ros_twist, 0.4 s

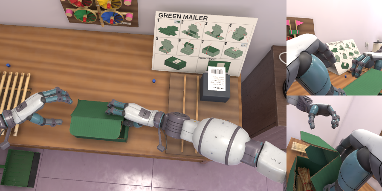R 667 105 965, 12 65 -75, 37 67 64, 74, tips 21 11 153, 30 106 155, 6 105 155. L 657 304 1072, 7 -72 -69, -74 43 -52, 72, tips 22 -12 153, 30 -104 155, 6 -104 155. Base. Camera 372 -8 2100, 32 1 -95, 2 -100 0

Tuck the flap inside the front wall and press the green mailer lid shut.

right_twist: {linear: {x: 0.000, y: 0.000, z: 0.000}, angular: {x: 0.00, y: 0.00, z: 0.00}}
right_gripper: {position: 0.071}
right_thumb: {thumb_x: 0.000, thumb_y: 0.000, thumb_z: 0.000}
right_index: {index_x: -0.003, index_y: -0.004, index_z: -0.001}
right_middle: {middle_x: 0.000, middle_y: 0.000, middle_z: 0.000}
left_twist: {linear: {x: -0.034, y: -0.145, z: 0.009}, angular: {x: -0.14, y: 0.43, z: 0.52}}
left_gripper: {position: 0.072}
left_thumb: {thumb_x: 0.000, thumb_y: 0.000, thumb_z: 0.000}
left_index: {index_x: 0.000, index_y: 0.000, index_z: 0.000}
left_middle: {middle_x: 0.000, middle_y: 0.000, middle_z: 0.000}
cmd_vel: {linear: {x: 0.000, y: 0.000}, angular: {z: 0.000}}
